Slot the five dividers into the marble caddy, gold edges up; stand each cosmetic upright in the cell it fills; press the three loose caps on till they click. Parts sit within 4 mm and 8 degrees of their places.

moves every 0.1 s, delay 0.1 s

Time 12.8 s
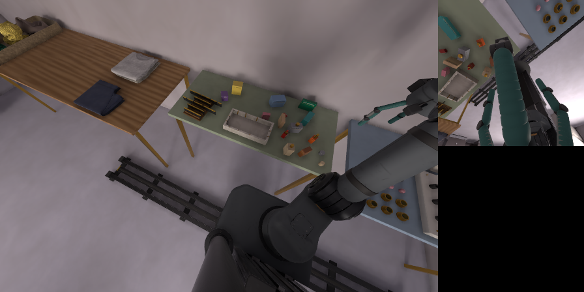C562 R654620328500600500591500458128e609548290

hold
B500502500
B500509500
B500518500
B500526500
B500534500
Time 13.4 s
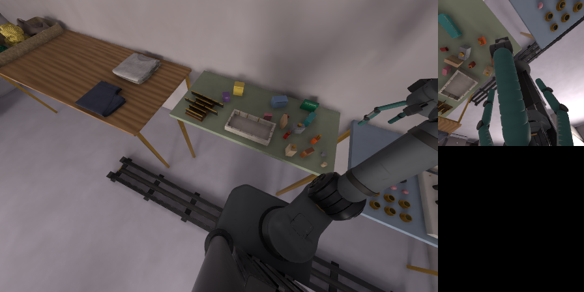C562 R654620328499600500591501458128e610548290

B500542500
B500549501
B500554501
B500560500
B500563500
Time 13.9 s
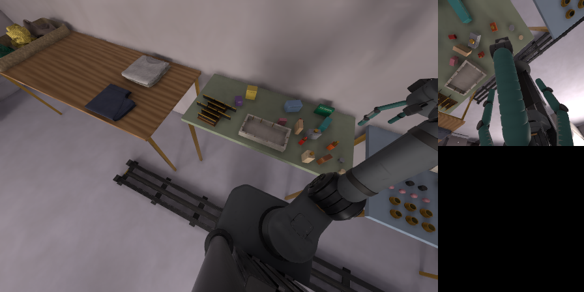C562 R654620328499600500591501458128e612548289

B500567500
B500568501
B500570501
B500569500
B500568500
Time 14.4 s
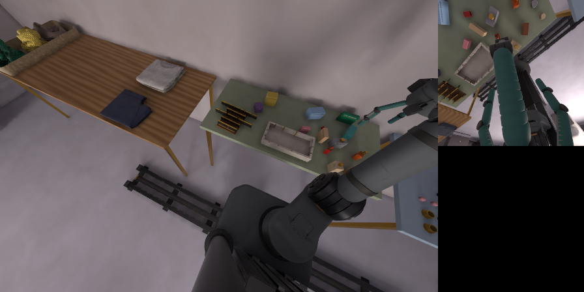C562 R654620328500600500591500458128e613548289

B500565500
B501561501
B501558501
B500552500
B500546500
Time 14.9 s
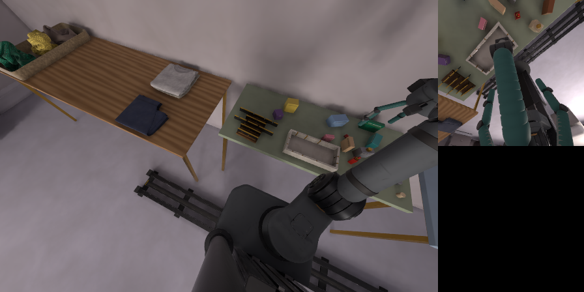C563 R654620328500600500591500458128e612548289

B500539500
B500532500
B500524500
B500515500
hold
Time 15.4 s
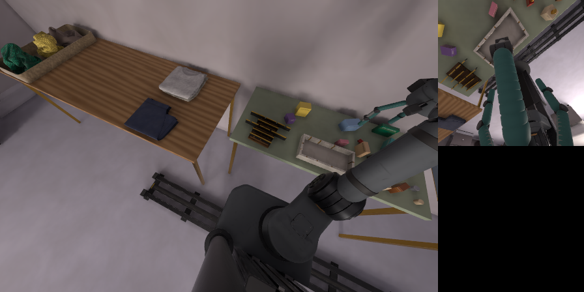C563 R654620328500600500591500458128e611547290

hold
hold
hold
hold
hold
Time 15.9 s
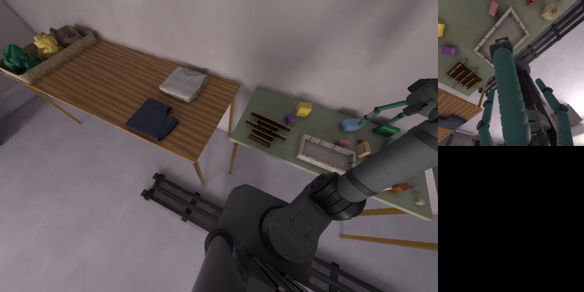C562 R654620328500600500591500458128e609548290

hold
hold
R500502500
R500508500e500508500
R500516500e500517500
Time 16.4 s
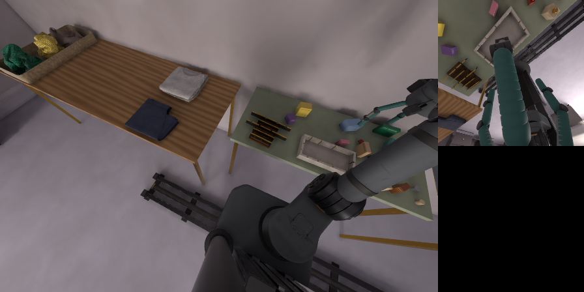C562 R654621328500600500591500458128e609547290

R500523500e500522500
R500525500e500521500
R500524500e500520500
R500518500e500520500
R500511500e500518500
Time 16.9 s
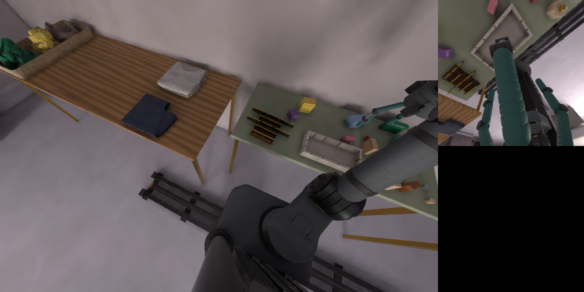C562 R654622328499600500591501458128e609546290

hold
hold
hold
hold
hold
R492505505500496500460
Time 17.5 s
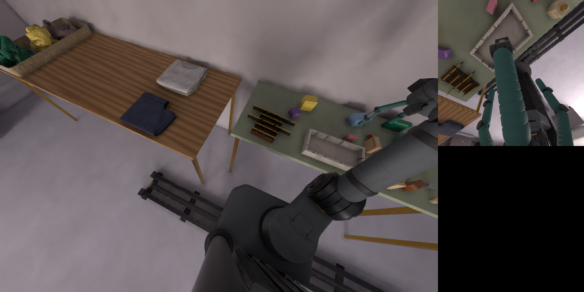C562 R654620328500600500591500458128e609548290

R483510511500491500460
R473515518500486500460
R467519523500483500460
R464521525500481500460
R462522526500480500460
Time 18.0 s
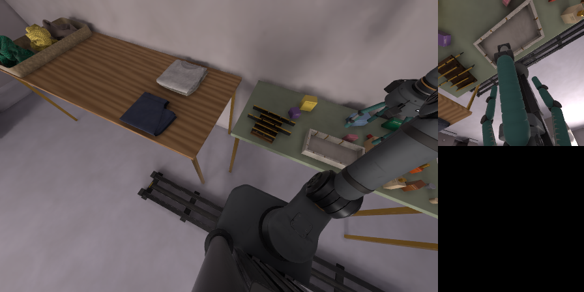C562 R644626335500600500597500476106e603546293

R461522526500480500460
R461522526500480500460
R461522526500480500460
R462522526501480500460
R461522526501480500500
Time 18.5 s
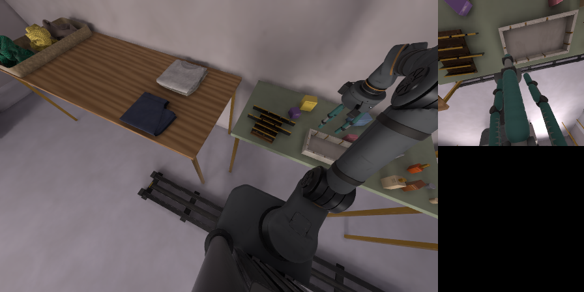C562 R623639349500600499599500514061e594546301

R462521525500480500500
R461522526500480501500
R462522527501480501500
R462522526501480500500
R461522526501480500500
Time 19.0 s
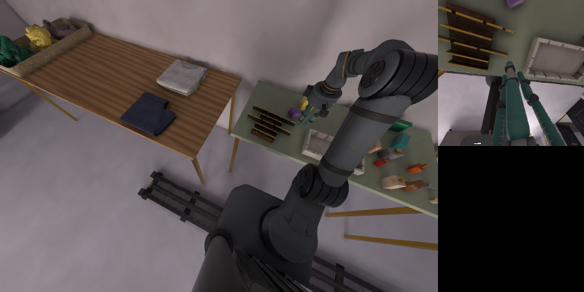C562 R602651363500600499587501550030e586550314

R462523526501480500500
R463524525501481500500
R465525524500482500500
R468525522500483500500
R476523516501488501500
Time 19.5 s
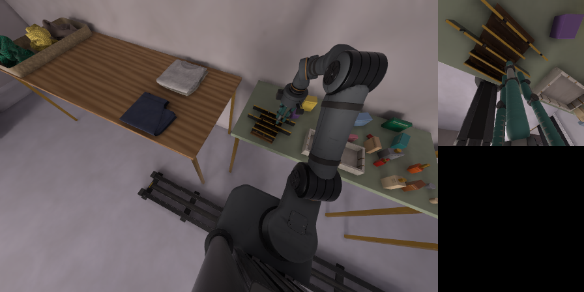C562 R581664377500600499562501578030e575559328

R486518510502493501500
R495510504501497500500
hold
hold
hold
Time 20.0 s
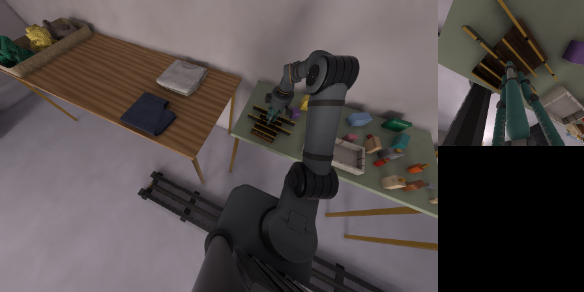C562 R574672382500600499552501586030e571564334

hold
hold
R501500500
hold
hold
hold
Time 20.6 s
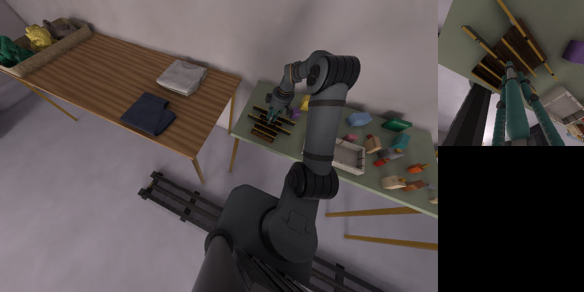C562 R574672382500600500552500585030e571564334

R501503500
R502506500
R502510500
R501513500
R500514500
R499513500
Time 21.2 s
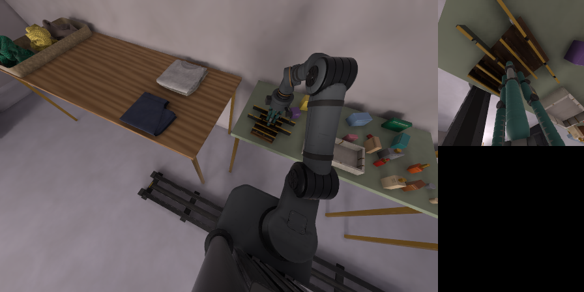C562 R575676382500600499552500585030e572566335

R500509500
R500505500500500500477
hold
R500501500
hold
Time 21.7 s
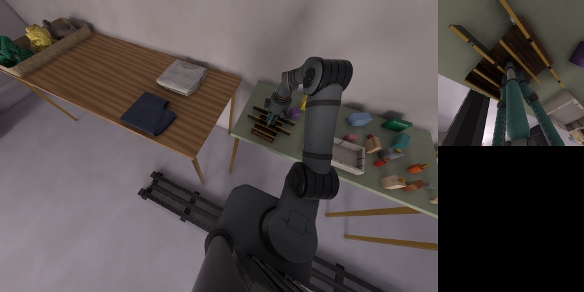C562 R575680382500600499552501585026e572569337

hold
hold
R500489500
R503479499
R516475492500499500500
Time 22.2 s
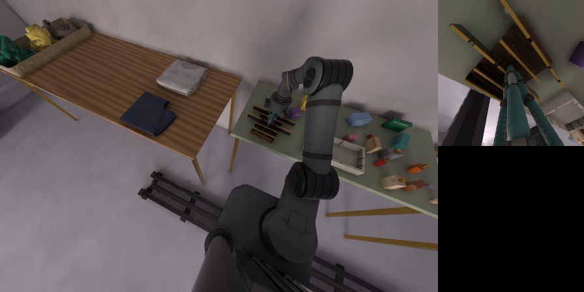C563 R575679382500600499552501585011e572568336

R531476484
R542481479500499500500
R546487477499498500500
R547491476
R548492476499499499500
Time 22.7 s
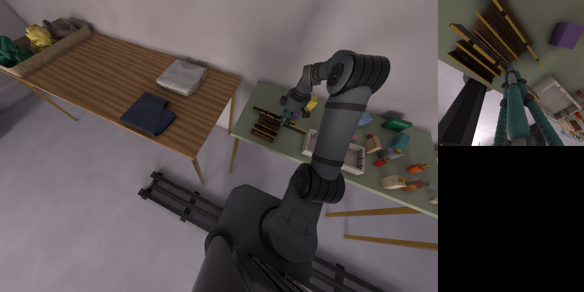C562 R591668374500600500550500587011e582559326

R548493476499498499500
R549494475499498499500
R549494476
R548494476500499499500
R548494476499498499500
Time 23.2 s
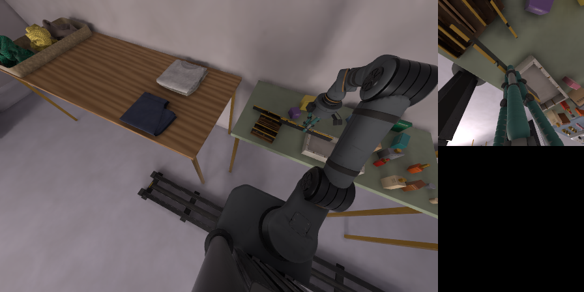C562 R618664360501600499547500588011e597557316

R549494476499498499500
R548497476
R548499475500499499500
R547504476500498499500
R543510478500498499500
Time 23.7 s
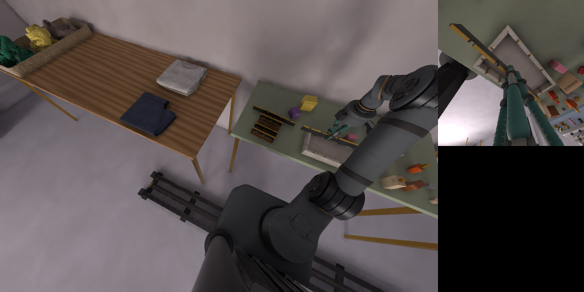C562 R644662347502600498545501589011e612558307

R530516485
R517518493
R506511498
hold
hold
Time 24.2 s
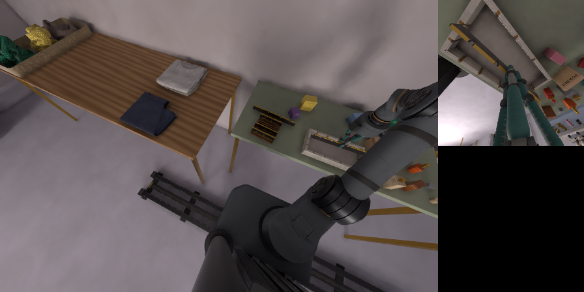C562 R658669340502600498543501590011e622564305

hold
hold
R499500501
R499500501
hold
hold
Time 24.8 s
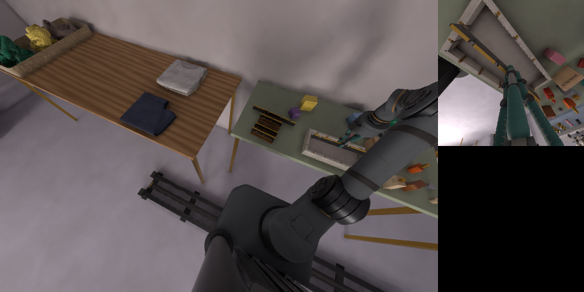C562 R658669340503600498543500590011e621564305

R499503500501500503500
R498506500503500507500
R500508500
R501509499
R501507499
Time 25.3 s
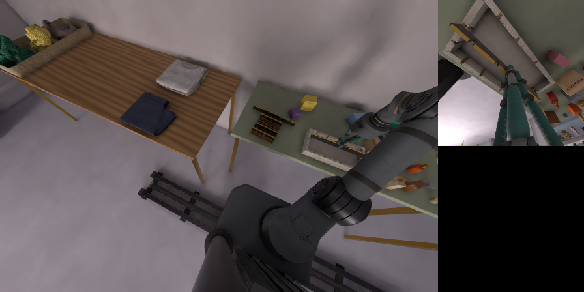C562 R657671341496600501543501590011e624566304

R501505499
R502506499
R501508500
R499510500499500499500
R498512501499500497500
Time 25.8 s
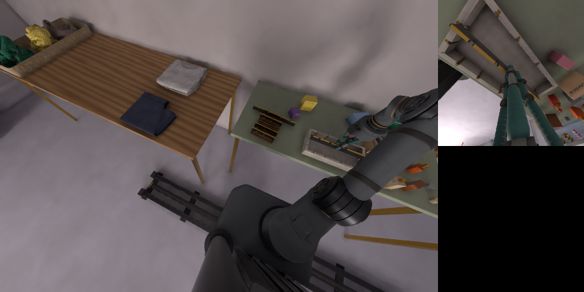C562 R658675340496600501543501590011e626568305

R499513501
R499511501
R500508500
R500505500
R500502500
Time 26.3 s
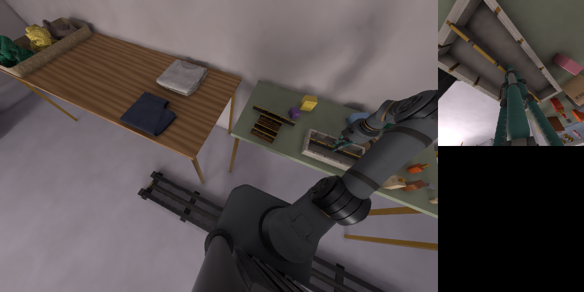C562 R658681340499600500543500590011e626570307

hold
hold
R500500500500500500511
hold
hold
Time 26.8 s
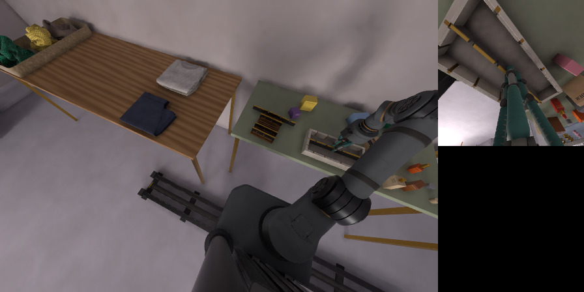C562 R658681340500600500543500590011e626570308

hold
hold
hold
hold
R500489500
R498478501500500500507
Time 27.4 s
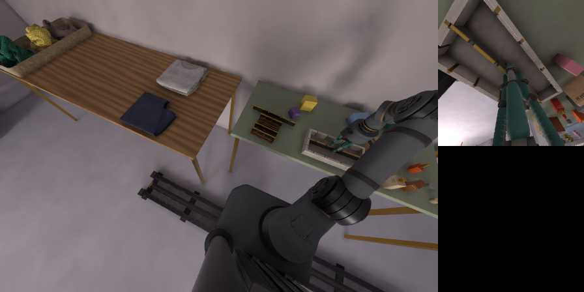C562 R658681340500600500543500590022e626570307

R490473507
R480475515
R469481525499501500500
R461489532
R458495535499502500500
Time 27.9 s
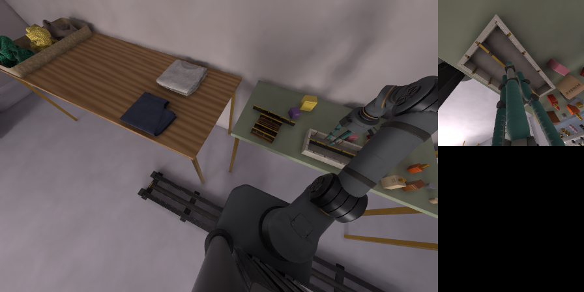C562 R647669349500600500544500590029e618563309

R457498535500502500500
R457499534
R457499535500501500500
R457500535500502500500
R457500535500502500500
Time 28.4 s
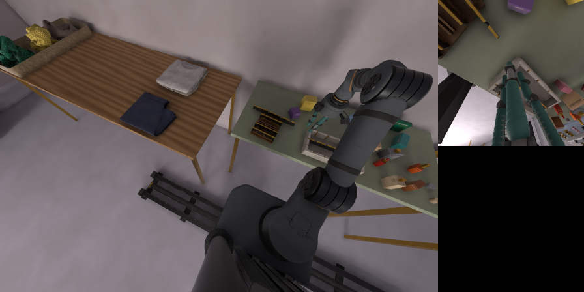C562 R624667368500600499547501588029e603564321

R457500534500502501500
R457500535
R457500535501501500500
R457501535501502500500
R458504534
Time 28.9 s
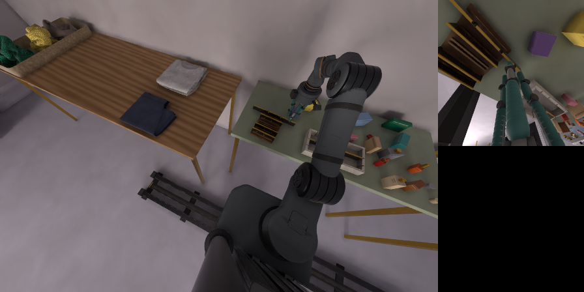C562 R600667386500600499549501587029e588569333

R462507531500501500500
R471510524501501500500
R482511516501501500500
R492507508
hold
